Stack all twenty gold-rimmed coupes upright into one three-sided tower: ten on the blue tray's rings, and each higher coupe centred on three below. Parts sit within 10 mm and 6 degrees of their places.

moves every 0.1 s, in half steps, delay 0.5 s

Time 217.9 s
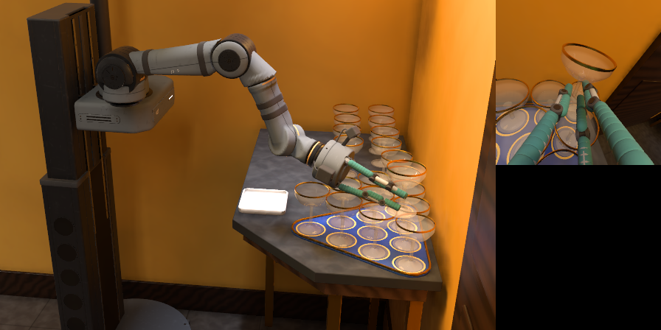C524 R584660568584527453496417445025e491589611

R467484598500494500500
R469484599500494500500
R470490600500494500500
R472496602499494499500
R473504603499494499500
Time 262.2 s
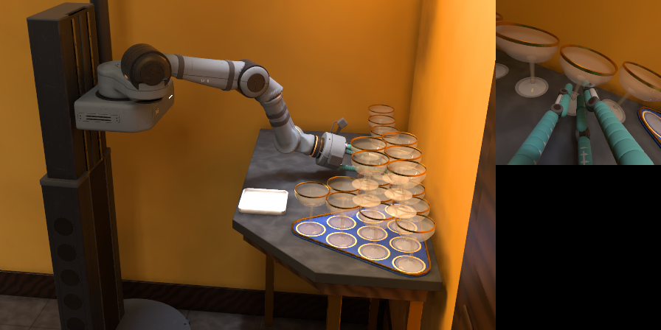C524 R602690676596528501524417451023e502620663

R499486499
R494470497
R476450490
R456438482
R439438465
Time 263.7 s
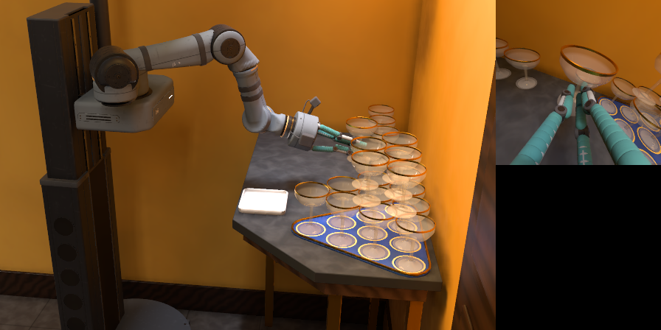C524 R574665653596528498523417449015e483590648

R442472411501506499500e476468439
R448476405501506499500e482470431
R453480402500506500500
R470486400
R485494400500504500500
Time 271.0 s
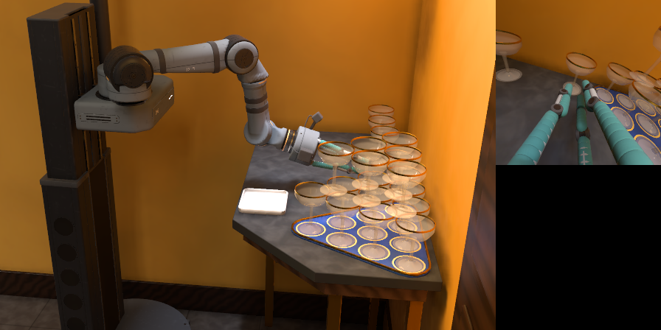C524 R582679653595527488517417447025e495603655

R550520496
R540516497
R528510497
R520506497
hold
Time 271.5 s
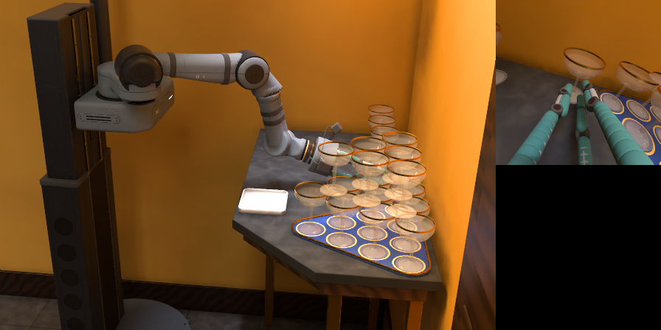C524 R597687651595527488517417447025e503613653

hold
hold
hold
hold
hold
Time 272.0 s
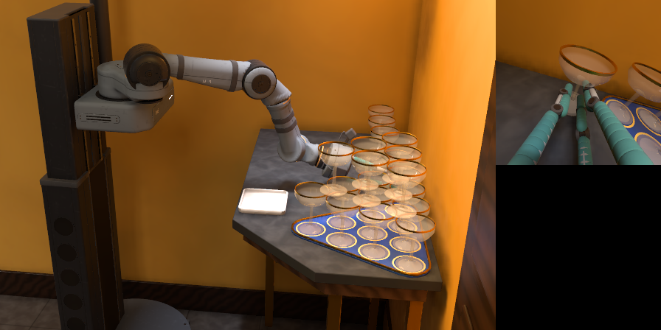C524 R605690650595527488517417447025e507618652

R499500501
hold
hold
hold
R500500500500500500485
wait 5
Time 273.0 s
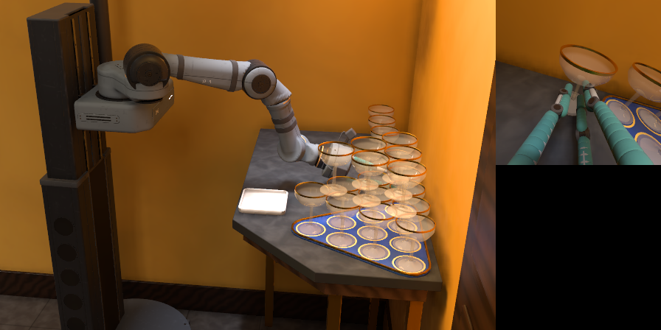C524 R604690651595528488518417447025e507618652

R500492500
R499478499
R493454496
R480432489500502500500
R469414483500504500500
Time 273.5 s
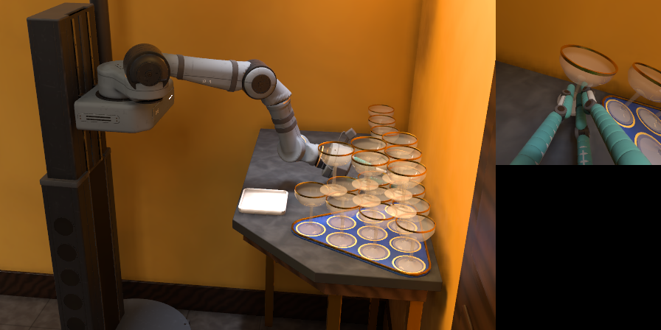C524 R604690651595528488518417447015e507618652

R462404476500506500500
R458402472
R455402469500506497500
R453402467500506497500
R453402467499506499500
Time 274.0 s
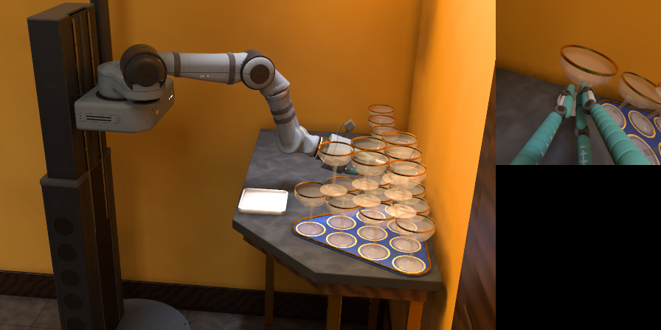C524 R600676648595528487517417447015e503603651

R455404460500506500500
R458406455500508500500e452412475
R462410445500508500500
R468418434499508499500
R476432417499508499500
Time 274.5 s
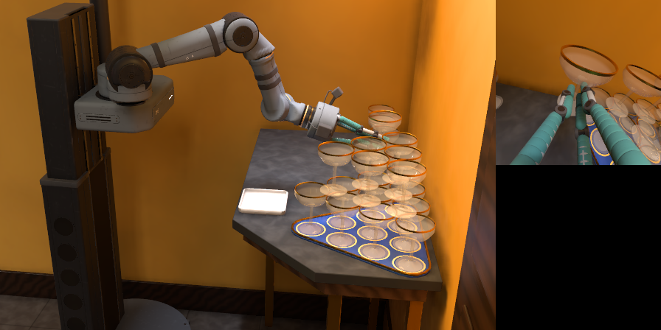C524 R589653641595528483515417446015e490578646

R487450402500510500500
R497468393500510500500
R506484390501510499500
R507492391501510499500
R509498393500508500500
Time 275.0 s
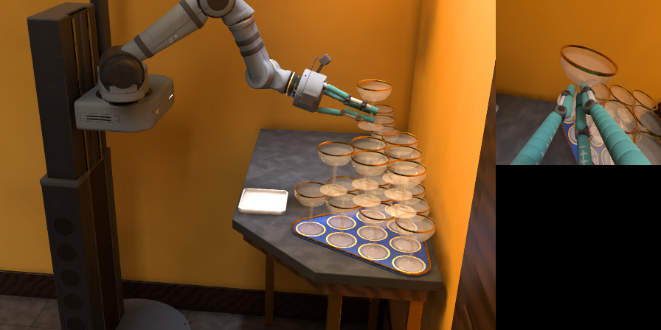C524 R579629627593528477511417446015e477559636

R509500401499508499500
R506504415499508499500
R506502438
R504500456500504500500
R503500475
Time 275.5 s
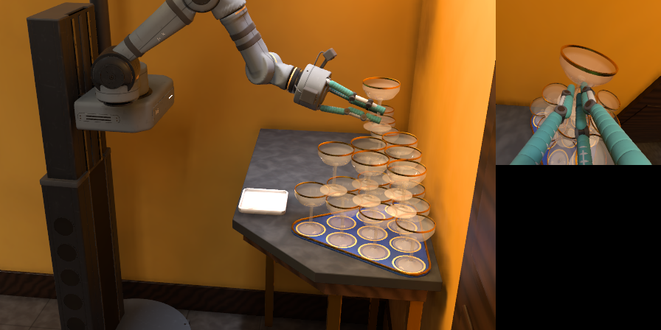C524 R579623598591528469506417444015e474558622

R500500492
hold
hold
hold
R508506497
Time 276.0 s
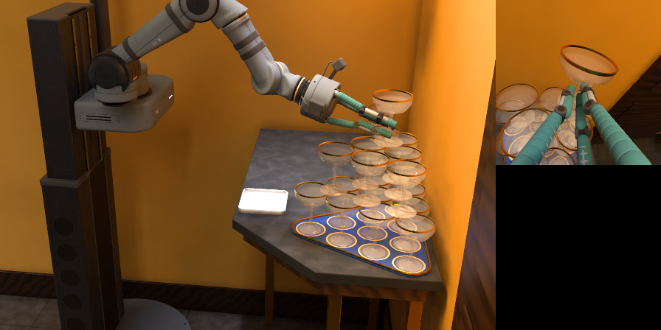C524 R580624579589527464504417445015e475561614

R514514494
R514524494
R510530496
R504528499
R500524500
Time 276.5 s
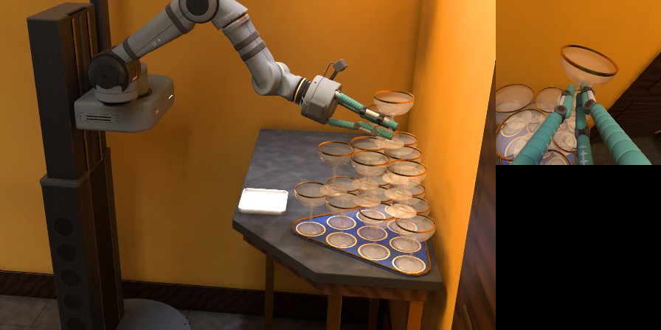C524 R581624579589528464503417445015e476561614

R499518499
R499512499
hold
hold
R500504500501500501510
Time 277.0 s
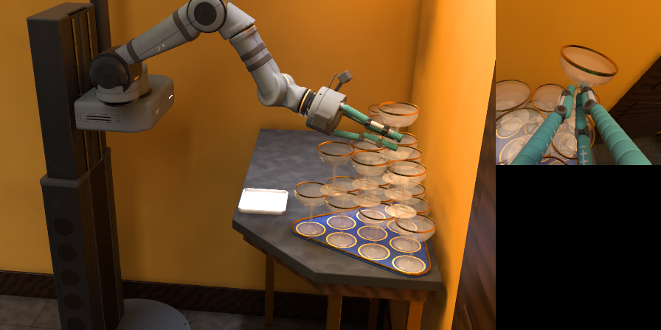C524 R583631578589527464503417445015e480567613

hold
R500504500500500500500
hold
hold
hold
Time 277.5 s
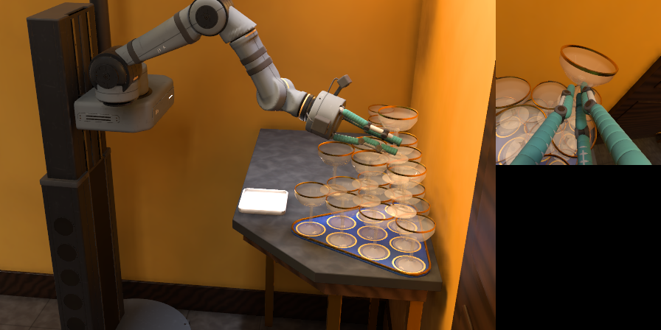C524 R583633577589527464503417445015e481567613

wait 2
R484496507
R465490516
R441484525
R428482538
R433480561500496500500
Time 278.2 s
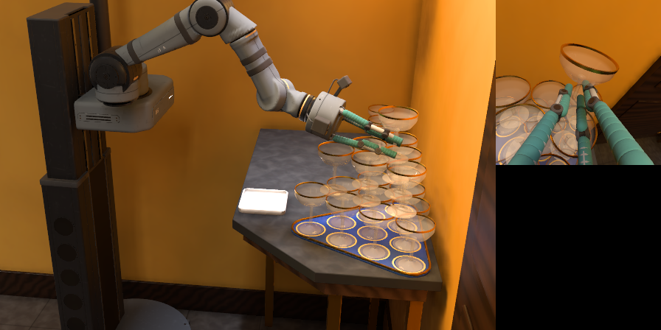C524 R583633577589527464503417445025e481568613

R449480582500494500500
R466484599500492500500
R479490609500488500500
R490498612500488500500
R497508613501488501500
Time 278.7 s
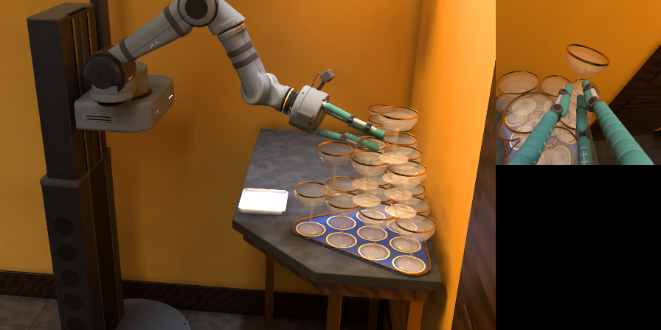C524 R570630584589527464503417445025e471560618

R504522612500486500500
R510534609500486500500
R515546603500486500500
R521554598500486500500
R521560595500486500500
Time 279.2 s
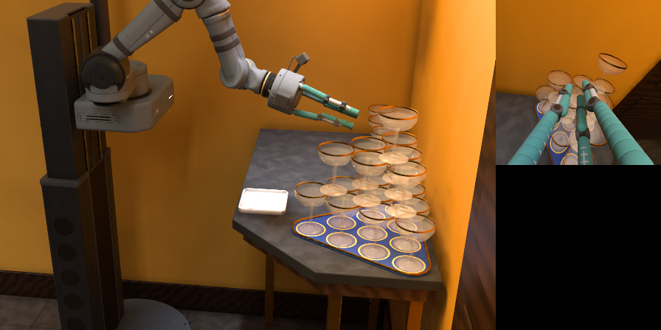C524 R563627612592527473508417445025e467555632

R521560592500486500500
R523562591500486500500
R523564591500486500500
R524564589499486501500
R524566589499486501500
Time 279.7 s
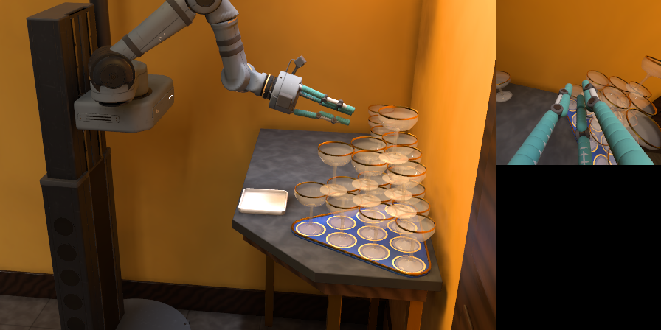C524 R567640643595527486516417447025e476565646

R524566589501486501500
R524566589501486501500
R524564586500486500500
R523562582500486500500
R518554572501488501500
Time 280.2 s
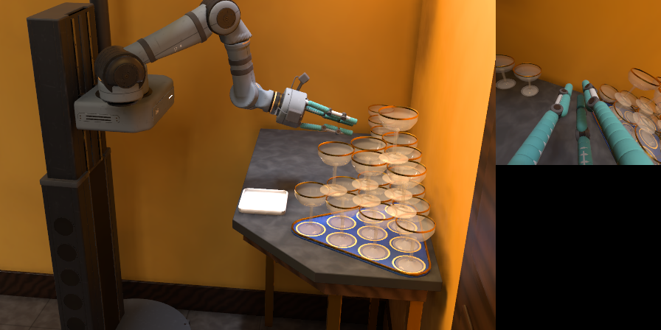C524 R573655665596527497522416450025e485582660

R516544561501490501500
R513530544500492500500
R508520528499494501500
R504510513
hold
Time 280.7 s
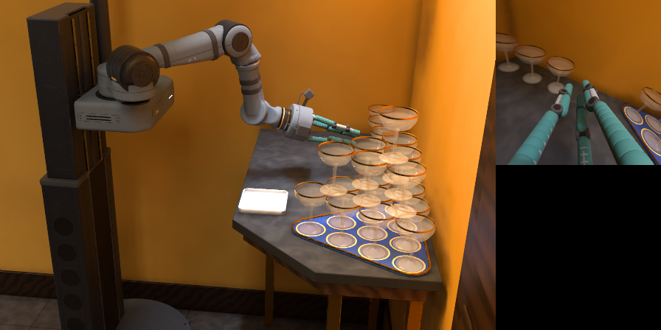C524 R579673688596527508528417452025e491599671

hold
hold
hold
hold
R516508501
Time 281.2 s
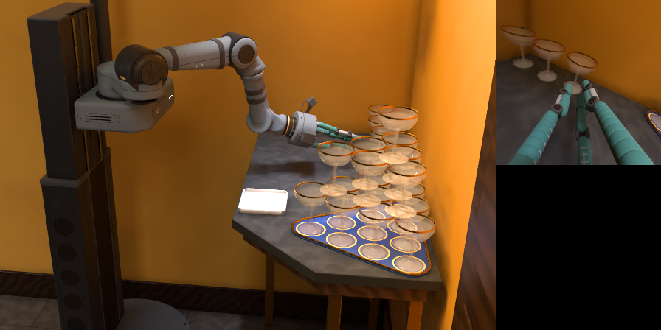C524 R582679697595528513531417454025e493604674

R533516504
R552528507
R564534510
R565532509
R559528509
R549522507
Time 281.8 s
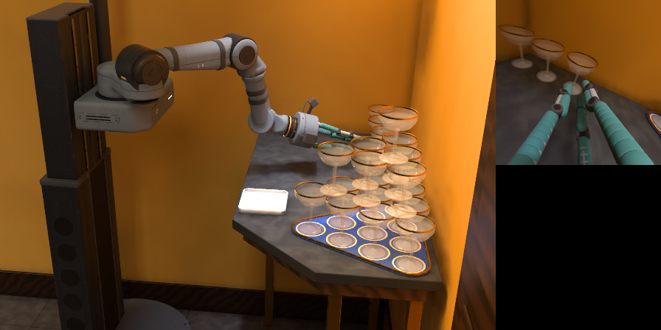C524 R585680697595528513530417454025e495606674

R540516506
R527508504
R520504503
hold
hold
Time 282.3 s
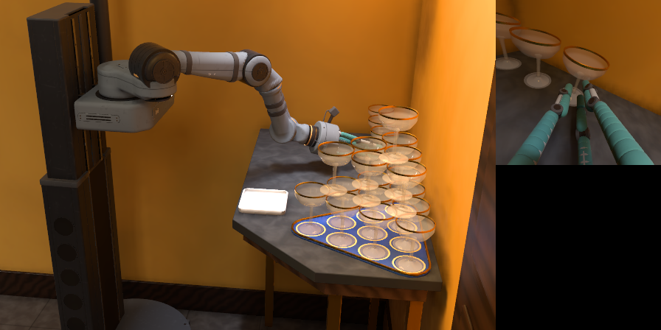C524 R601688699595528513530417454025e504618674

hold
R500500500
R500500500501500499485
hold
R500500500500500500500
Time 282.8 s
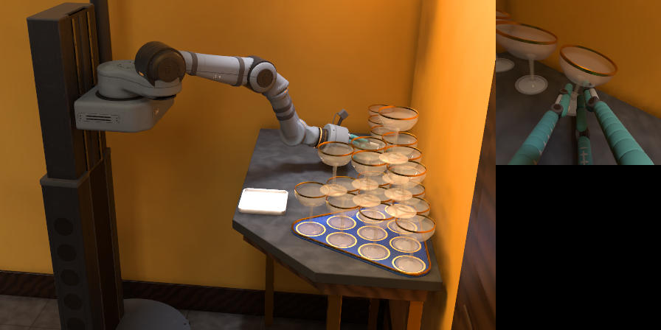C524 R606690700595528513531417454025e507620674

hold
hold
hold
R500498500
R499486499
R499470493
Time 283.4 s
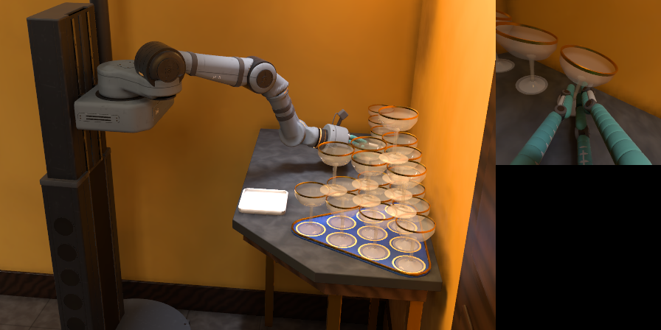C524 R606689700595527513530417454016e507621674

R494450477500502500500
R489434458500506500500
R484426442500506500500
R483424429500508500500
R482424422501510499500
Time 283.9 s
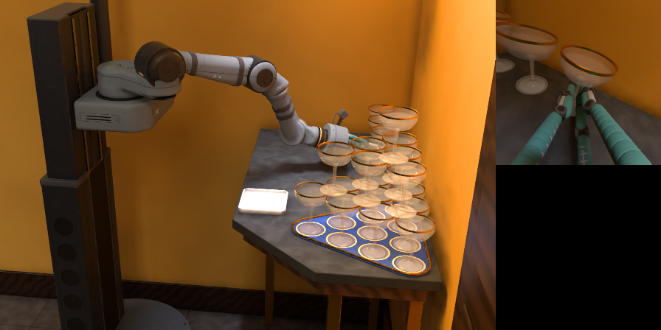C524 R606688700595527513530417454015e506618674

R482424422501510499500
R480426421500510500500
R480428421500510500500
R480430421499510499500
R480430418499510499500
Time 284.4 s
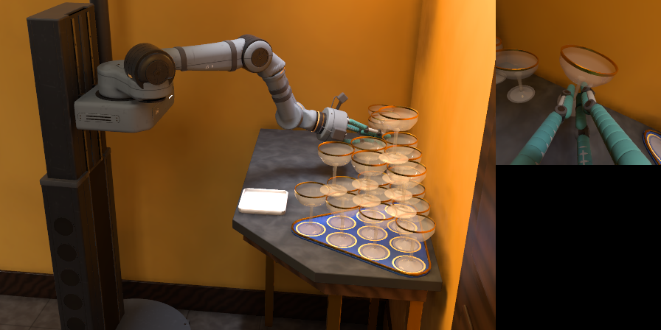C524 R602670686596528508528417452015e501598664

R480430418500510500500
R479430417500510500500
R479432417500510500500
R479436414500510500500
R482440411499510499500
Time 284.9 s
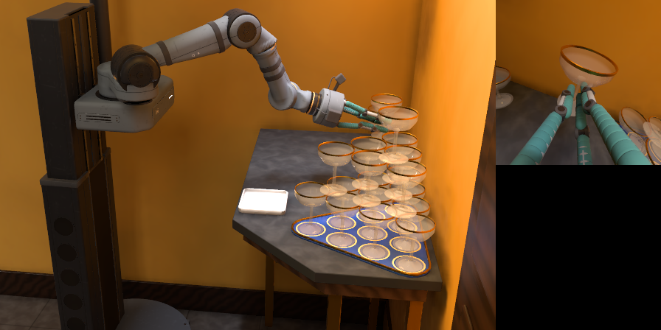C524 R596651665596528499524417450015e493580652

R482446408500510497500
R480456404501510499500
R480466398500512500500
R483478398500512500500
R485490402500510500500
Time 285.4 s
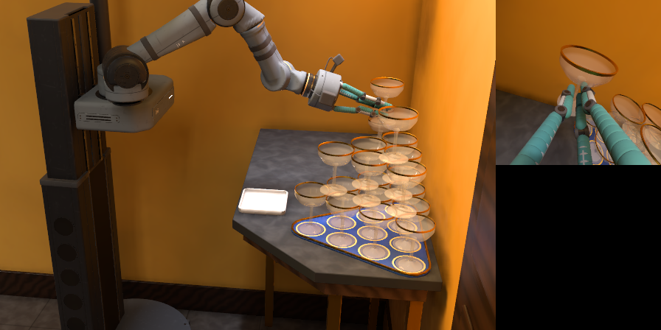C524 R590631639596528490519417448015e483565639

R487498414500510500500
R489502429499508499500
R493502450499506499500
R494502466
R497500483500502500500
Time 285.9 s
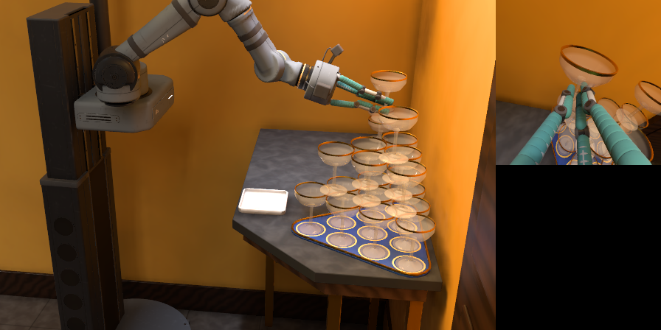C524 R586623615594528481514417446015e476559627

hold
hold
hold
R508506500
R516512499
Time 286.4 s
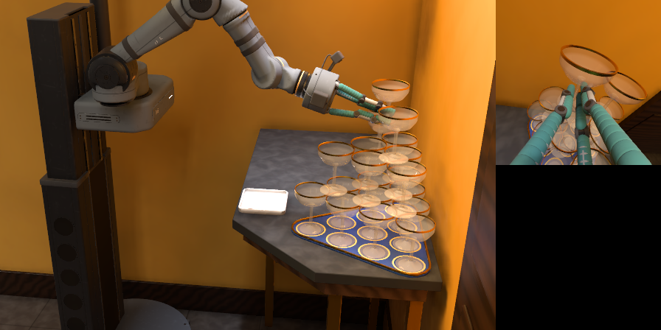C524 R583624600593527476510417446015e475560621

R516524499
R511530497
R504528499
R500524500
R500518500
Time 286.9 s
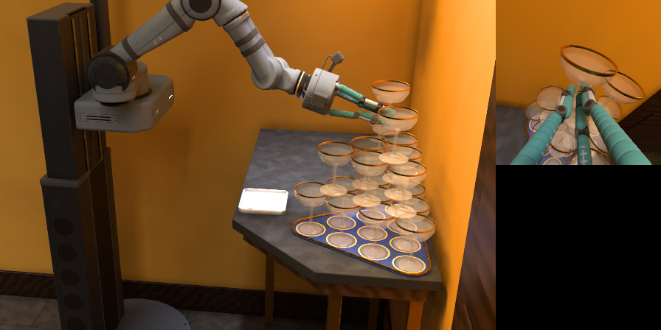C524 R584625600593527476510417446015e476562621

R500512500
hold
hold
hold
R500504500501500501510
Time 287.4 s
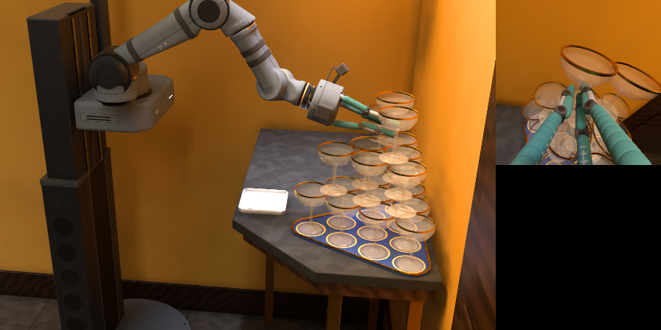C524 R586632600593527476510417446015e480567621

hold
hold
hold
hold
hold
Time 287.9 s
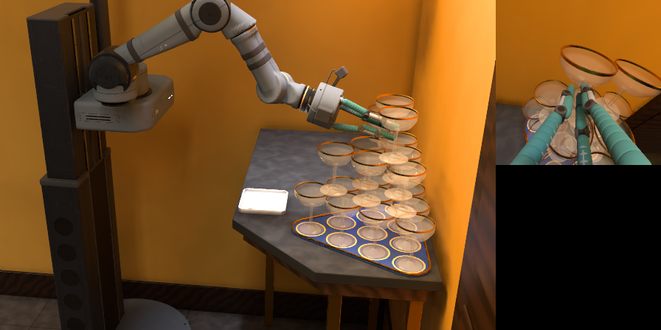C524 R587633600593527476510417446016e480567621

R484496504
R465492510
R441486517
R428482527
R435486545500496500500
R452492568500494500500
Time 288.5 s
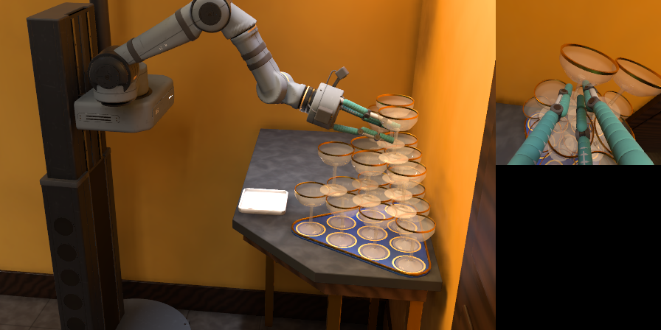C524 R585633600593528476511417445025e480567621

R474506590500490500500
R490518606500488500500
R501532609500488500500
R508540605500486500500
R514546602500486500500
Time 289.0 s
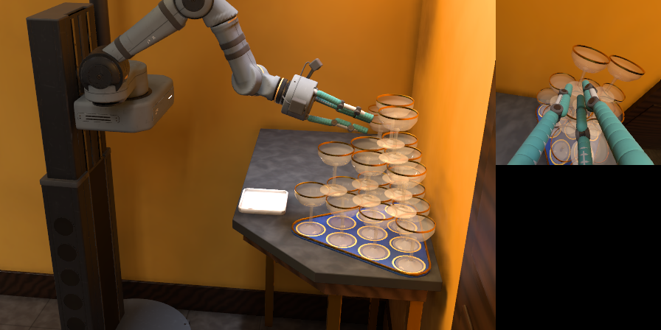C524 R569629610594527478512417446025e469559626

R515548600500486500500
R515548600500486500500
R518548598500486500500
R520550599500486500500
R518550598500486500500
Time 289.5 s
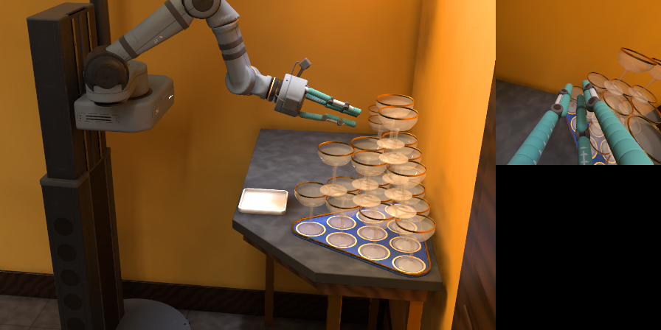C524 R570638638596527489518417447025e474565640

R518550598500486500500
R520550599500486500500
R520550599499486501500
R520548596499486501500
R520550596500486500500
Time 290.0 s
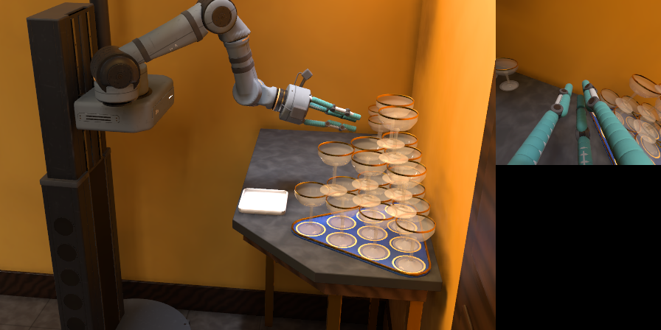C524 R575651665596527502524417450025e482577654

R520550596501488501500
R518550595501488501500
R518546592500486500500
R516540581500488500500
R513534564500490500500
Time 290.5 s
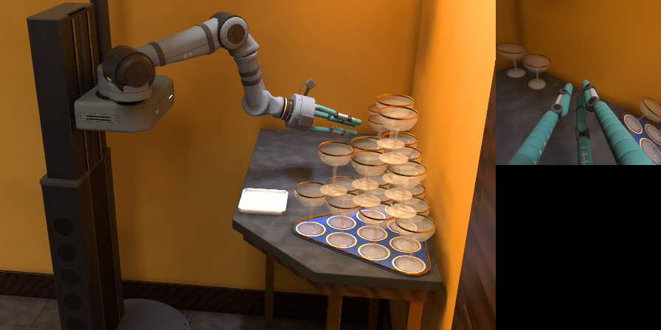C524 R580665692595527514530416454025e488592668

R508524545500492500500
R507514530
R504506516
hold
R500500497
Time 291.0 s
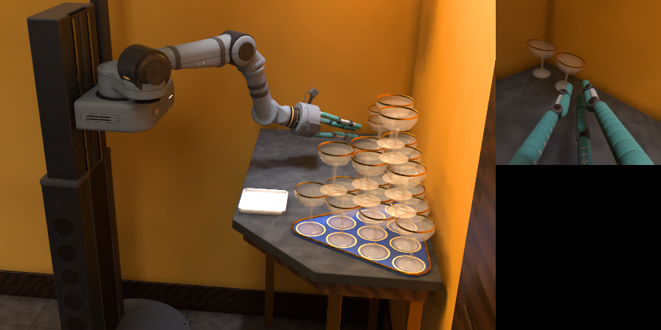C524 R585677715593527523535417457025e493606679

R500500497500498500500
hold
hold
R514508503
R531516509
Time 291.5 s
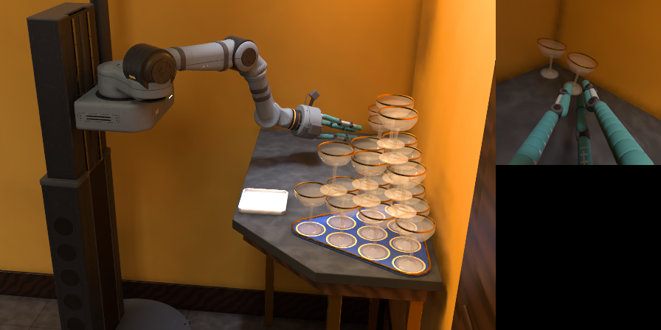C524 R585679719593527525536417458025e494608681

R549526513
R561534516
R562534517
R557528517
R545520514
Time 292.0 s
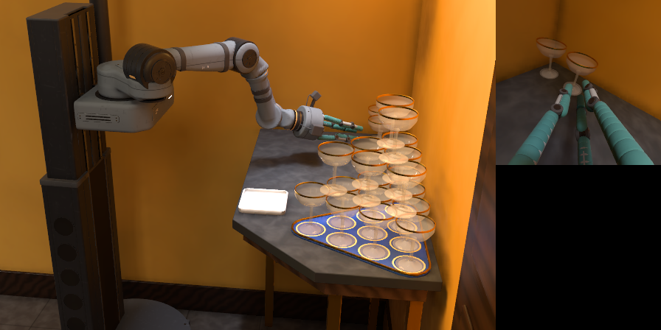C524 R589680720593527526536416458025e496611681

R537514511
R528510509
R520506506
hold
hold
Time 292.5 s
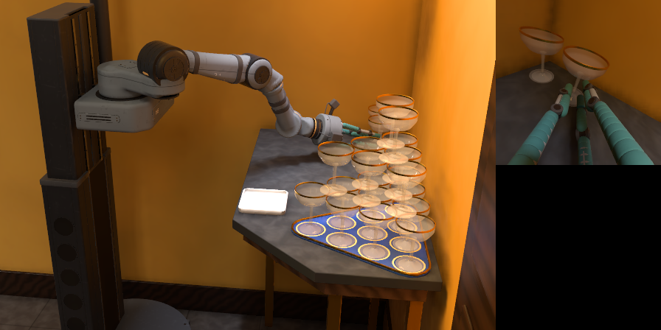C524 R604688724593527526536416458025e505623684

hold
hold
R501500501501500501485
hold
hold
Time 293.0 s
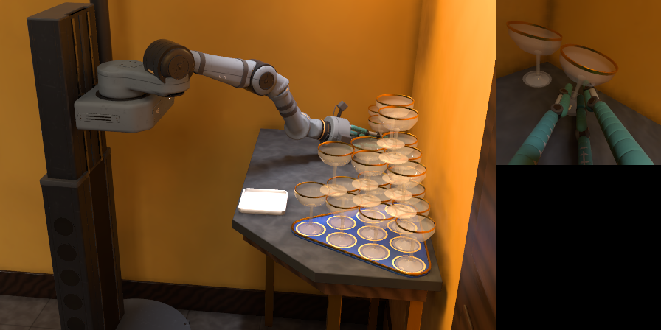C524 R608690725593527526536416458025e508625685

hold
hold
hold
R499498499
R499486496
R497470492500502500500
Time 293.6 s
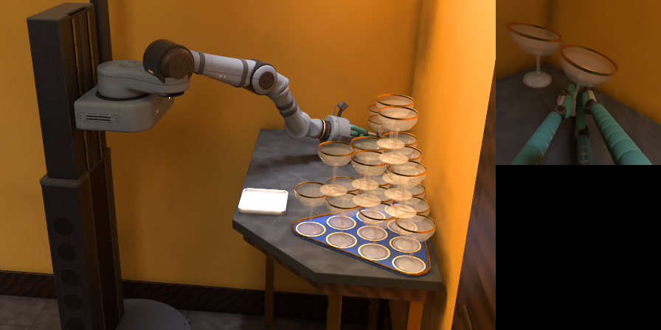C524 R609690725593527526536417458016e508625685

R489454475500504500500
R476446453499506499500
R468440434499506499500
R462440422500508500500
R462444417500510500500
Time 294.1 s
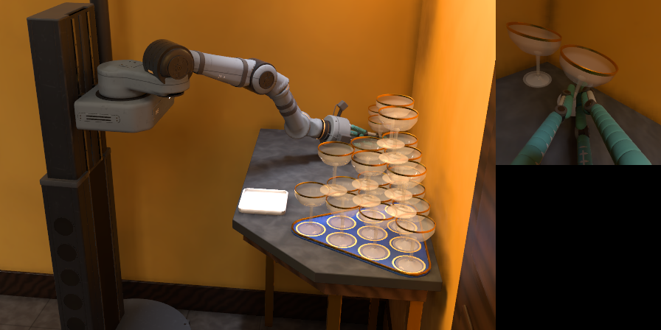C524 R608688725593527526536417458015e507622684

R460446415500510500500
R459446417500510500500
R459446417501510499500
R459450414501510499500
R459450414500512500500
